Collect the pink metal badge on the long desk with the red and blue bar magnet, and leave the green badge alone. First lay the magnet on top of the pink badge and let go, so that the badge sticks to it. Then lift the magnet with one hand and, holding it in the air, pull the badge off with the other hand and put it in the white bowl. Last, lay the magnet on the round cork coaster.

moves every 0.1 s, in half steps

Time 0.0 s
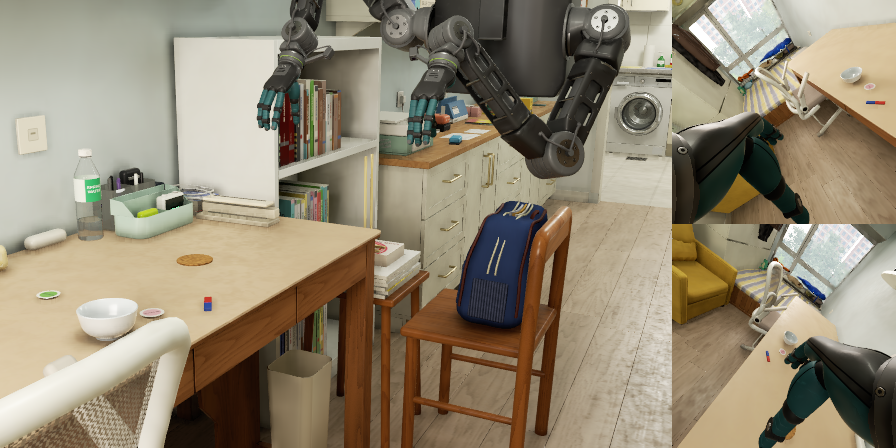C515 R473560708499600500456500410096t515488623i521606624m504606625r487607622e501445787 L549557642500600499543500590096t515512623i521394624m504394625r487393622e625572671

hold
Rm500498500
Ri498500500m500481499r500489501
Ri496500500m500456485r500458494
Ri495500500m502444462r502436467
Rm502457456r503448447
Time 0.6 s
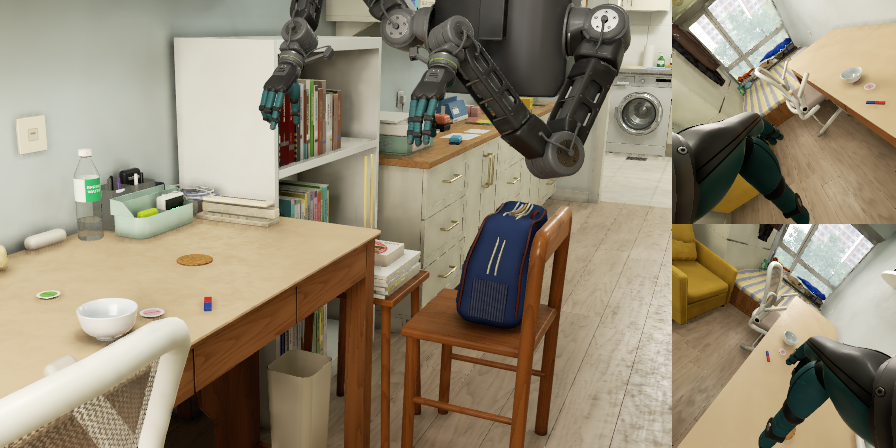C515 R473560708499600500456500410077t515488623i517605624m505553601r488551604e501445787 L549557642500600499543500590096t515512623i521394624m504394625r487393622e625572671

Ri498500500m502481468r502476456
Rr501496478
Rm500499494r500499493
Rm500500495r500500495
Lm500502500
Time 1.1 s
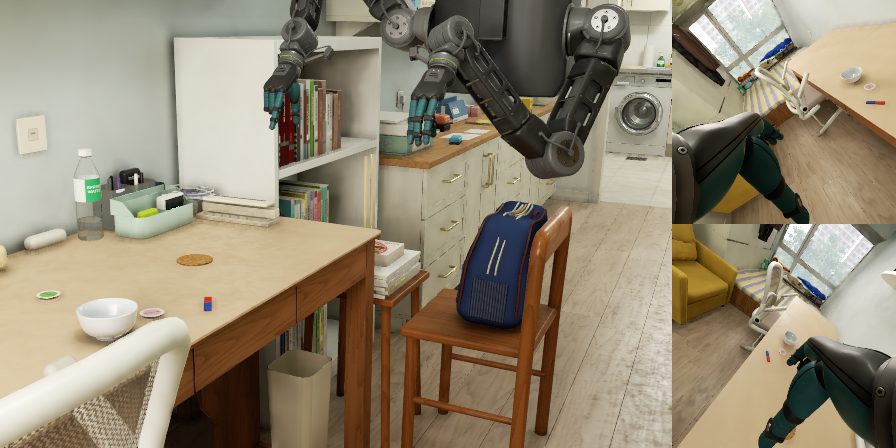C515 R473560708499600500456500410072t515488623i516605624m506543575r490540567e501445787 L549557642500600499543500590096t515512623i521394624m504394625r487393622e625572671

Li498500500m500519499r500511501
Li496500500m500544485r500542494
Li495500500m502556462r502564467
Lm502542456r503552448
Li498500500m502519468r503525455
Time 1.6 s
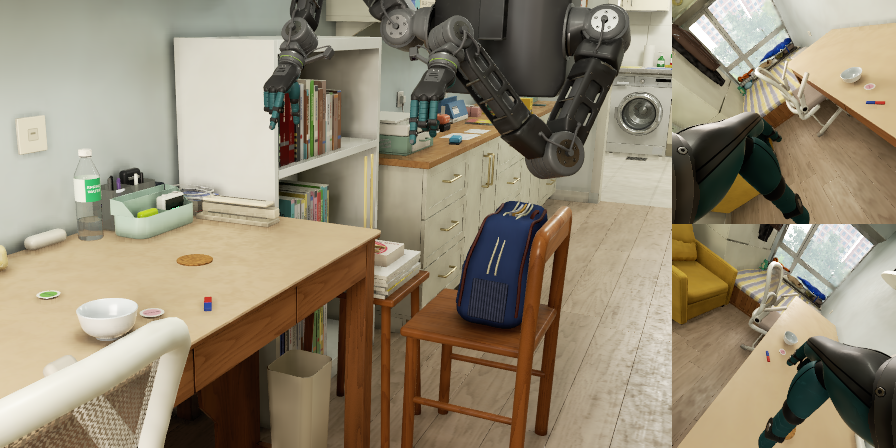C515 R473560708499600500456500410072t515488623i516605624m506544574r490540566e501445787 L549557642500600499543500590072t515512623i516396624m506454586r490459582e625572671

Lr501504475
Lm500502493
Lm500500495r500500496
B504500495
B513500483
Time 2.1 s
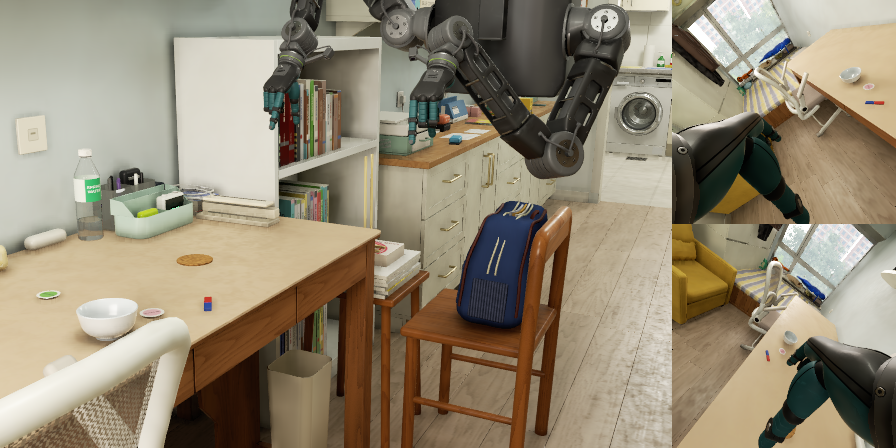C515 R472560709499600501455500411072t515488623i516605624m506544574r490540566e501445787 L548558642500600500544500590072t515512623i516395624m506456574r490460567e624572671

B526500467
B539501452
B549502440
B556505432
B558508429
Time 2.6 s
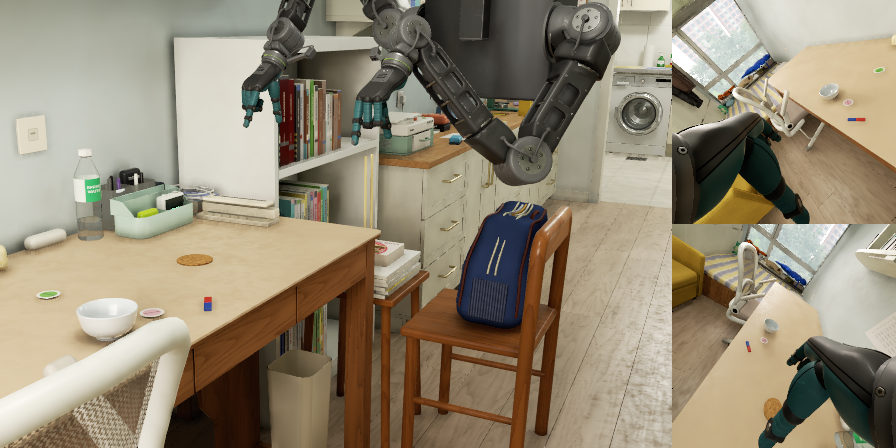C515 R458560715499600500438500422072t515488623i516605624m506544574r490540566e502445787 L519557635500600499561500579072t515512623i516395624m506456574r490460566e602572650

B556510430
B550512436
B541513445
B531511459
B519507475
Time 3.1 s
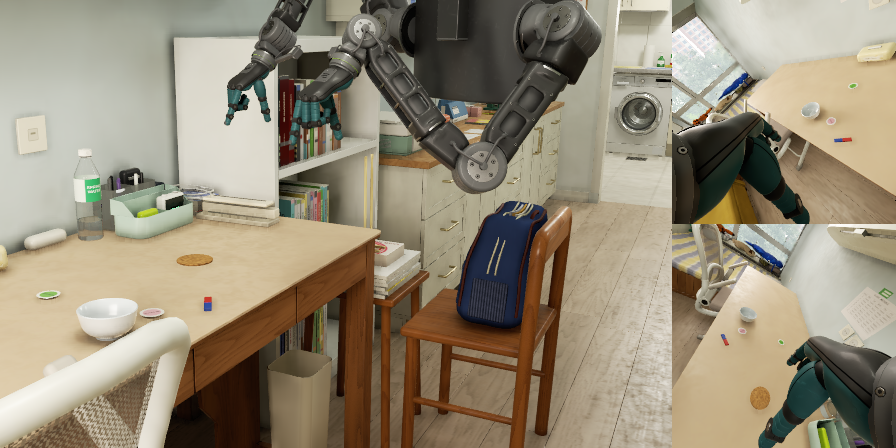C515 R449560721500600500424500435072t515488623i516605624m506544574r490540566e507445783 L493557630500600499576500565072t515512623i516395624m506456574r490460566e575572628

hold
hold
hold
hold
hold
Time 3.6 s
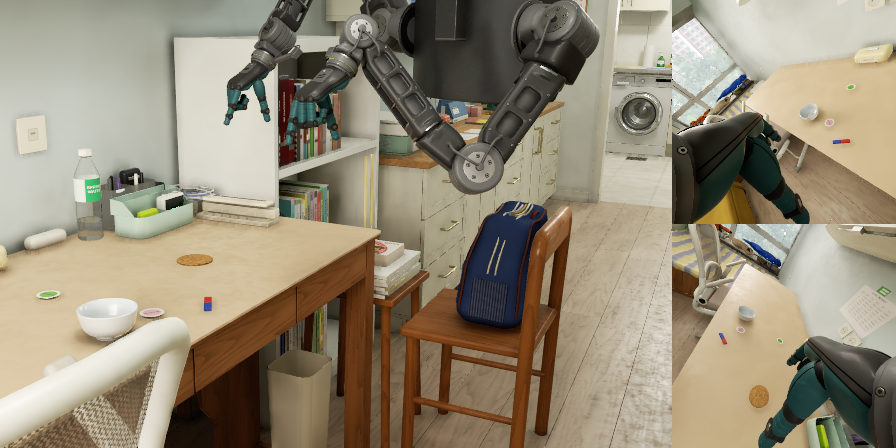C515 R449560722500600501423500436072t515488623i516605624m506544574r490540566e507445782 L492557631500600499576500565072t515512623i516395624m506456574r490460566e573572627

hold
hold
hold
R500502500 L500502500
R500508500e500508500 L500508500e500508500
R500520500e502520499 L500520500e500520500
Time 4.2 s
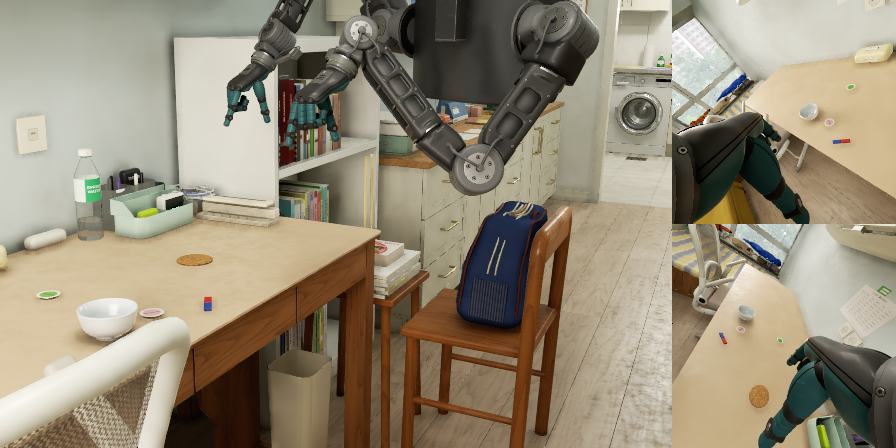C515 R449561722500600501423500436072t515488623i516605624m506544574r490540566e507445783 L492559631500600499576500565072t515512623i516395624m506456574r490460566e573573627

R500532500e502532499 L500532500e498534501
R500544500e497544502 L500544500e502542499
R500554500e492554510 L500552500e507548500
R500552500e494554509 L500552500e506548501
R500544500e499546503 L500546500e501544502
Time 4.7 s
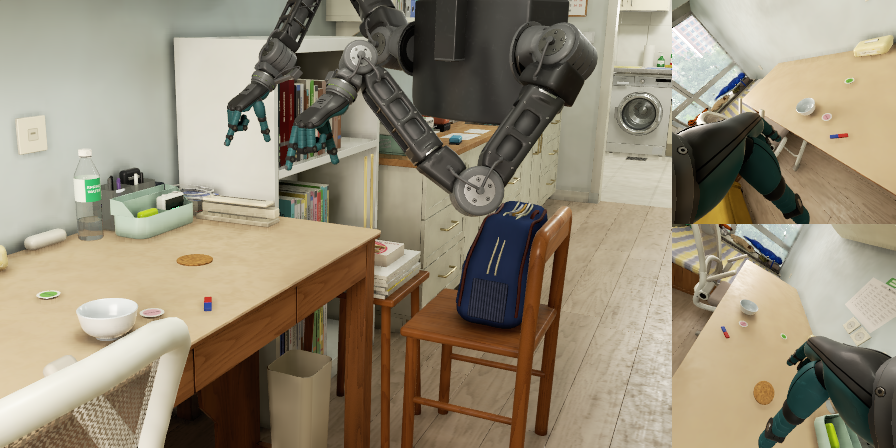C515 R449574722500600501423500436072t515488623i516605624m506544574r490540566e506457784 L492571631500600499576500565072t515512623i516395624m506456574r490460566e574584627

R500540500e502540499 L500542500e500542500
R500542500e500542500 L500542500e500542500
R500544500e500542500 L500542500e500542500
R500544500e500542500 L500542500e500542500
R500542500e502542499 L500542500e500542500
